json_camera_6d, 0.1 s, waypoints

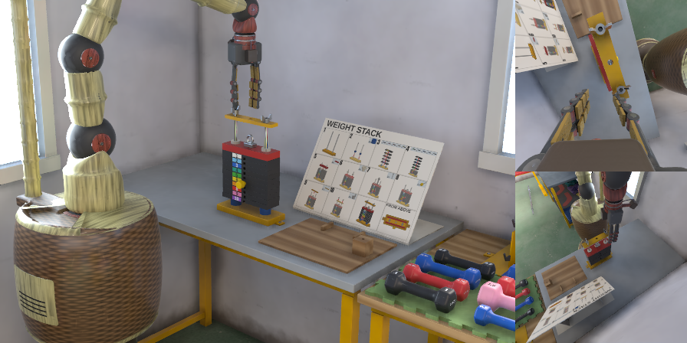R -38 -209 2326, 0 95 30, -86 15 -49, 50. Base. Camera 1562, 1 -95 -30
{"arm": {"position": [-0.038, -0.209, 2.326], "rotation": [0.511, 0.261, -0.819, -0.859, 0.150, -0.489], "gripper": 0.050}, "base": [0.000, 0.000, 0.000]}

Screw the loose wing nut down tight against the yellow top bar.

{"arm": {"position": [-0.022, -0.204, 2.312], "rotation": [0.590, 0.242, -0.770, -0.807, 0.177, -0.563], "gripper": 0.050}, "base": [0.000, 0.000, 0.000]}
